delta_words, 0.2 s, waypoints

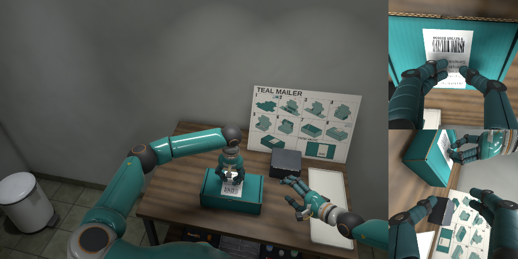R 271 836 632, -50 34 79, -20 -94 28, 56, tips 0 -37 146, 12 36 146, -12 36 146. L 89 900 741, 1 100 5, -97 0 23, 18, tips 0 19 145, 12 -17 146, -12 -17 147. Base. Camera 1791, -4 65 76, 100 6 0

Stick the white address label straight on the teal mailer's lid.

R down 1 away 1 tipaway 0 open 1t500500500i500500500m500500500 L left 4 up 5 near 11 ccw 1 close 1t500500500i500499501m500500501 B500500500
